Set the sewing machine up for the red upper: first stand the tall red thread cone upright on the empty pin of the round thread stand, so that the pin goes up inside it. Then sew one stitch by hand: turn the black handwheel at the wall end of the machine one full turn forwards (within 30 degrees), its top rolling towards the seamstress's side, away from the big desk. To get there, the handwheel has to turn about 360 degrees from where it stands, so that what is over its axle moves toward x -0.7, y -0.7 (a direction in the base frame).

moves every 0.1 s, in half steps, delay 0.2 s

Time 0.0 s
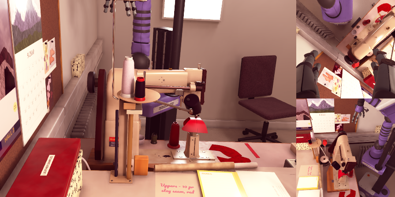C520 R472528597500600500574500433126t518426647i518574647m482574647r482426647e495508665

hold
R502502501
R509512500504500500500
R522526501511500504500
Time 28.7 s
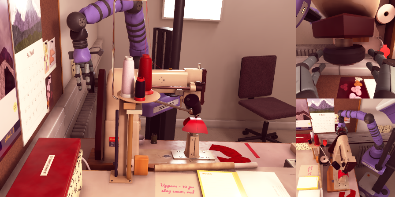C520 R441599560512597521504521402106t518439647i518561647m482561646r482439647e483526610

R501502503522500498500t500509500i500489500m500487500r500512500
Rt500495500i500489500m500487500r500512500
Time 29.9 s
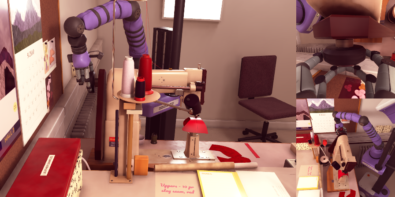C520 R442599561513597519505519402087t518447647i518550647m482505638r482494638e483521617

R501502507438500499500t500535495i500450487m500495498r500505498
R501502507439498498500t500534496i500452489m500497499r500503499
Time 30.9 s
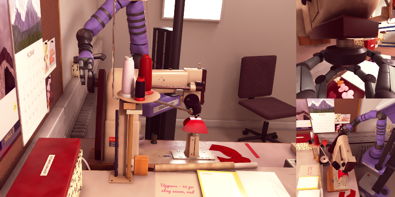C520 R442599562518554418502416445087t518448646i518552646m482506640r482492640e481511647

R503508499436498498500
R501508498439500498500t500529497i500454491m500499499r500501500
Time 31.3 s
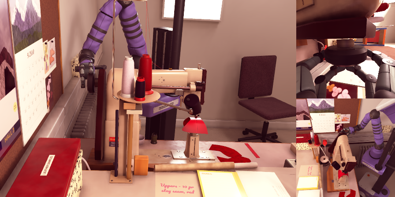C520 R441600562518506402500400494087t518449646i518552646m482507639r482492639e464520629

R501502498480498498500t500504500i500492501m500499500r500500499
R501502498t500499500i500501500m500501500r500499500
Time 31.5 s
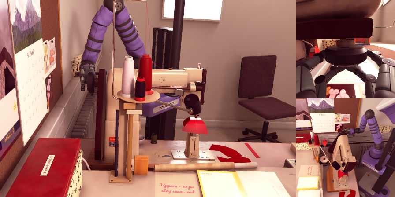C520 R441600562518495402500400505087t518449646i518552646m482506639r482493639e458526623

R501500498497498501500t500498500m500502500r500498500
Rt500498500i500501500m500503500r500497500
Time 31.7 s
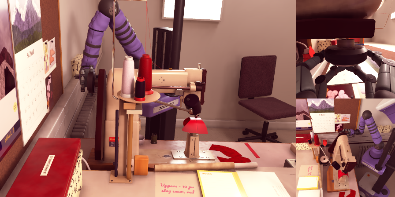C520 R441600562518490402499401510090t519448646i518554646m482506639r482492639e456527622

Rt500497500i500501500m500504500r500497500
Rt500494500i500505500m500513503r500487503
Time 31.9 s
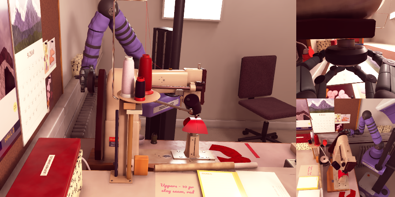C520 R441600562518490402500401511092t519447646i518555646m482508639r482491640e456528622

Rt500491500i500511500m500527506r500473506
Rt500487500i500515500m500538506r500462506
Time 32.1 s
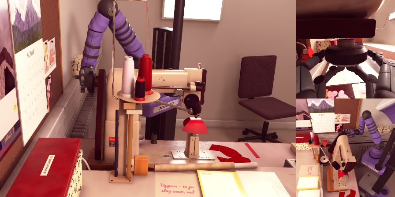C520 R441600562518489402500401511095t519445646i518556646m482510640r482489640e456528622

Rt500492501i500512500m500539504r500462504
Rt500496500i500505500m500528501r500474501
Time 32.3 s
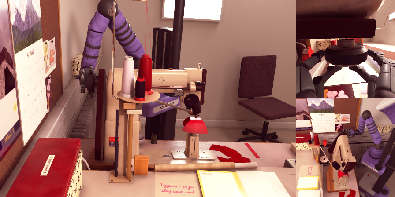C520 R441600562518489402500401511108t519439646i518563646m482526644r482473644e456528622

R500496512507500499500t500501500i500499500r500486500
R496488532521500500500t500503500i500496501
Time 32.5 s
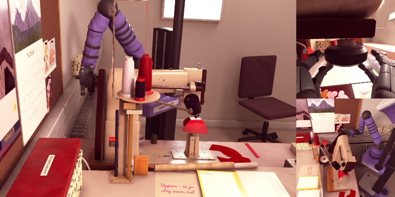C520 R441600562519489402500401511123t519433647i518572646m482554647r482445647e456528622

R491480552532502495500t500504500i500496500m500503500r500497500
R488474565543504485500t500504500i500495500
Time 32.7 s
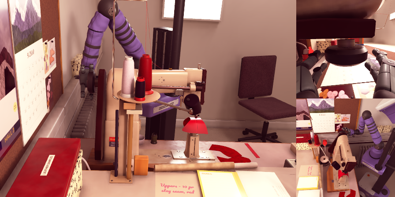C520 R441600563519494402499400506120t519434646i518570646m482559647r482441647e459524626

R488472562545510470500t500503500i500495500
R487474550538518453500t500502500i500496500
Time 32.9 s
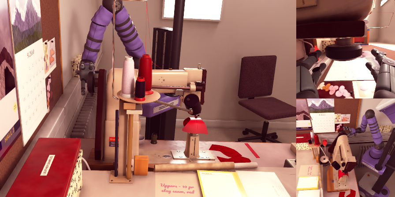C520 R440597572517511402494401488114t519437647i518567647m482561647r482439647e467516637

R487478534529524441500i500496500
R489480524524528438500
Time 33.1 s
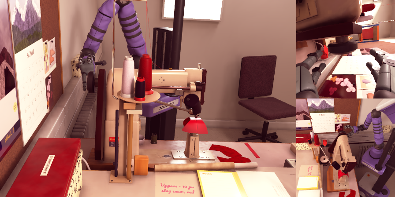C520 R438594578514523404477406475109t519438647i518564647m482561647r482439647e475512648

R491480520520528437500
R492480518518528436500
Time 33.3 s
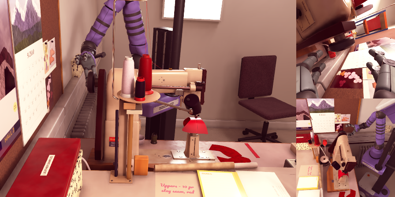C520 R437593580510529405453417470106t519439647i518561647m482561647r482439647e481510654

R489480515518530436500
R491480516518530436500
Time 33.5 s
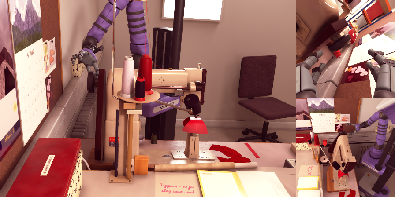C520 R436591582507533406431433471106t519439647i518561647m482561647r482439647e485509659

R491480516516530435500
R489482515516530435500
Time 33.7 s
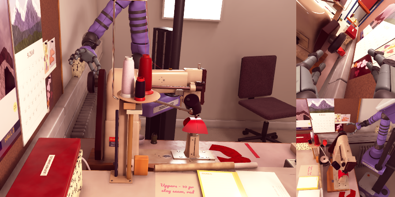C520 R435589584505538408415454476106t519439647i518561647m482561647r482439647e489508664

R492484514516528440500
R493484512516524444500
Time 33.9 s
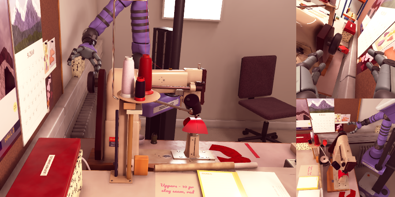C520 R434587586505541409406471482106t519439647i518561647m482561647r482439647e491508667

R494486510512520454500
R495490509508516466500
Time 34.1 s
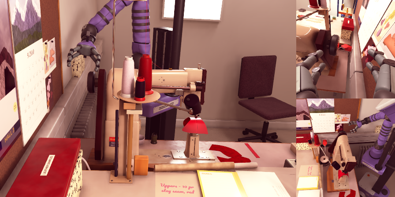C520 R433585587506546411401494491106t519439647i518561647m482561647r482439647e492508668

R497494505506510478500
hold
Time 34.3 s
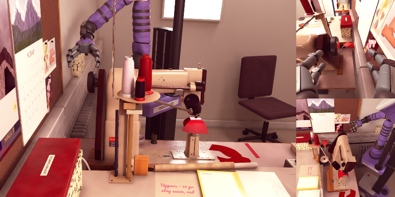C520 R432584588507549413401510498106t519439647i518561647m482561647r482439647e493508669

R500500500501502498500
hold
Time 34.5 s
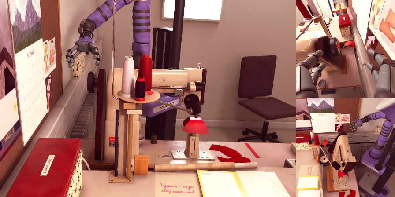C520 R432584589508550414401517501106t519439647i518561647m482561647r482439647e493508669

hold
hold
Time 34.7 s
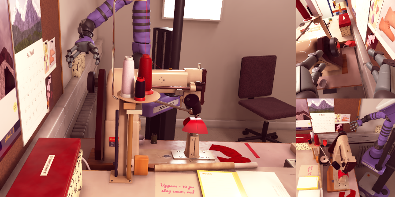C520 R432584589507550414401517502106t519439647i518561647m482561647r482439647e493508669

hold
hold
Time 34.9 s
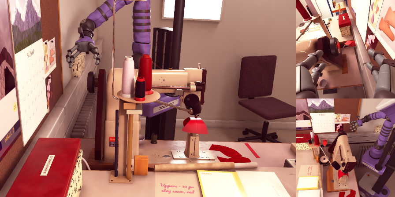C520 R432584589507550414401517502106t519439647i518561647m482561647r482439647e493508669

hold
hold
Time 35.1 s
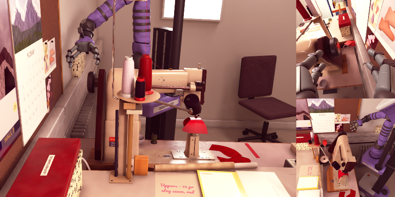C520 R432584589507550414401517502106t519439647i518561647m482561647r482439647e493508669

hold
hold
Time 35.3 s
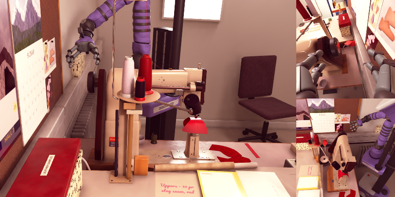C520 R432584589507550414401517502106t519439647i518561647m482561647r482439647e493508669

hold
hold
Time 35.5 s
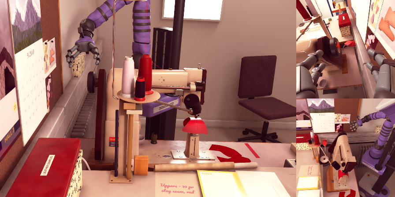C520 R432584589507550414401517502106t519439647i518561647m482561647r482439647e493508669

done
